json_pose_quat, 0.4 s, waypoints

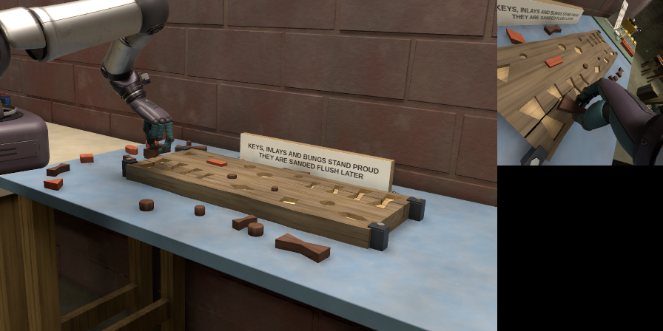R 573 227 101, 0 0 -100, 44 -90 0, 10, tips 15 33 124, 23 59 126, 6 59 125, -10 42 56, -22 41 51. Base. Camera -226 -942 444, 67 69 -27, 72 -69 3
{"arm": {"position": [0.573, 0.227, 0.101], "rotation": [0.002, -0.974, -0.227, 0.000], "gripper": 0.010, "thumb": [0.015, 0.033, 0.124], "index": [0.023, 0.059, 0.126], "middle": [0.006, 0.059, 0.125], "ring": [-0.010, 0.042, 0.056], "little": [-0.022, 0.041, 0.051]}, "base": [0.000, 0.000, 0.000]}

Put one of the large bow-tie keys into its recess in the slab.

{"arm": {"position": [0.618, 0.215, 0.100], "rotation": [0.002, -0.994, -0.111, 0.001], "gripper": 0.000, "thumb": [0.018, 0.062, 0.112], "index": [0.020, 0.041, 0.119], "middle": [0.005, 0.046, 0.119], "little": [-0.021, 0.041, 0.051]}}
